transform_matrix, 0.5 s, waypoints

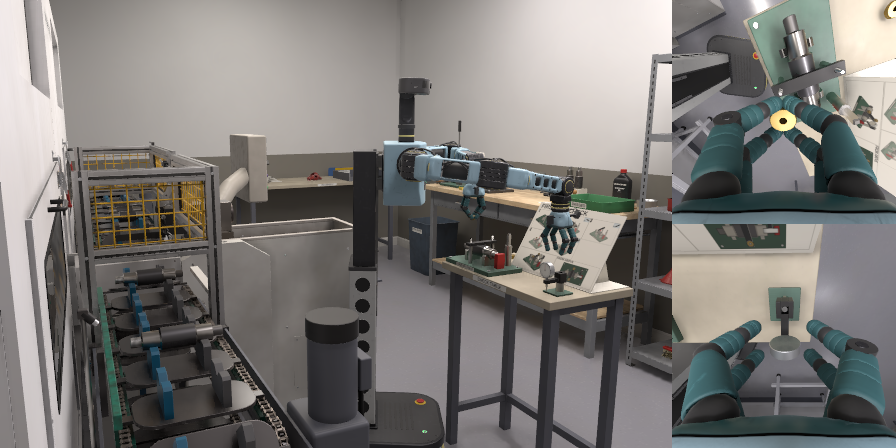R 577 -223 119, 3 2 -100, 47 -88 0, 46, tips 19 -31 131, 19 31 131, -19 31 131, -19 -31 131. L 336 127 177, 1 1 -100, 99 13 1, 0, tips 19 6 130, 19 -9 130, -19 -9 130, -19 7 130. Base. Camera -55 -2251 568, -7 98 -18, 100 7 -1
right matrix: 0.884 0.466 0.032 0.577 0.465 -0.885 0.020 -0.223 0.038 -0.003 -0.999 0.119; gripper: 0.046; thumb: 0.019 -0.031 0.131; index: 0.019 0.031 0.131; middle: -0.019 0.031 0.131; ring: -0.019 -0.031 0.131
left matrix: -0.127 0.992 0.010 0.336 0.992 0.127 0.007 0.127 0.005 0.010 -1.000 0.177; gripper: 0.000; thumb: 0.019 0.006 0.130; index: 0.019 -0.009 0.130; middle: -0.019 -0.009 0.130; ring: -0.019 0.007 0.130
base: 0.000 0.000 0.000

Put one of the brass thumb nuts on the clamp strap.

right matrix: 0.884 0.466 0.033 0.578 0.465 -0.885 0.021 -0.222 0.038 -0.003 -0.999 0.119
left matrix: -0.907 0.421 0.000 0.332 0.421 0.907 0.003 0.122 0.002 0.003 -1.000 0.178; thumb: 0.018 -0.001 0.127; index: 0.019 0.002 0.125; middle: -0.019 0.002 0.125; ring: -0.019 -0.003 0.125
base: 0.000 0.000 0.001
